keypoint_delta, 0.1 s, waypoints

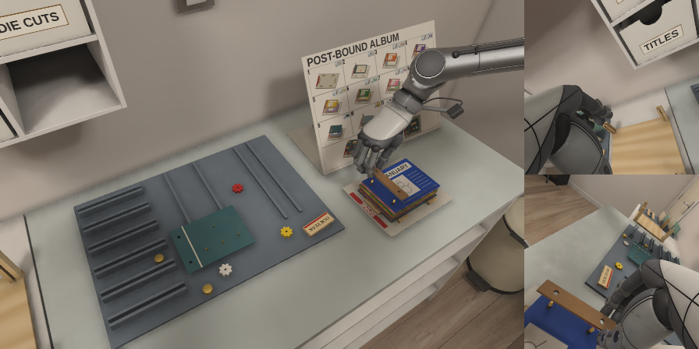R 257 596 566, 0 100 -3, -85 -2 -53, 16, tips 16 34 135, 25 66 136, 7 67 136, -11 60 131. L -395 307 127, 0 100 0, 81 0 -59, 104, tips 9 10 133, 25 -112 135, 7 -113 135, -11 -113 131. Base. Camera 1473, 0 74 67, 100 0 0

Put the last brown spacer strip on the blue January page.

R500502500487500493512500508t501509498i499495498m500497499r500501500 L499500499500501501500501501 B500500500
